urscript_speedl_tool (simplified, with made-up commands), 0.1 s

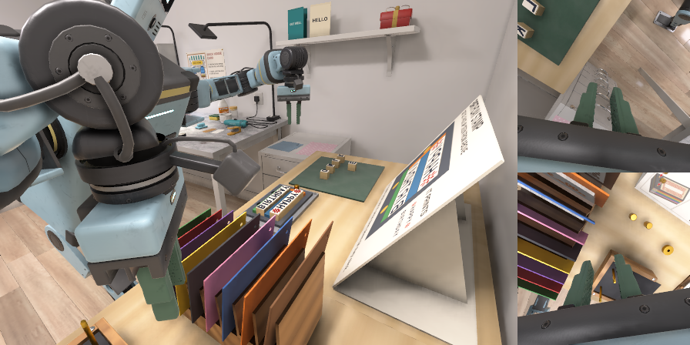R -104 206 182, -1 100 1, 11 1 -99, 29. L 114 211 905, -1 100 0, -98 -1 19, 20. Base. Camera 366, -3 41 91, 100 7 0

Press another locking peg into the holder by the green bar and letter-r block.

right: speedl(in_tool([-0.014, 0.186, 0.193, 0.01, 0.01, -0.53]), a=5)
right: rq_move(187)
left: speedl(in_tool([0.000, 0.000, 0.000, 0.00, 0.00, 0.00]), a=5)
left: rq_move(210)
set_base([0.000, 0.000, 0.00])
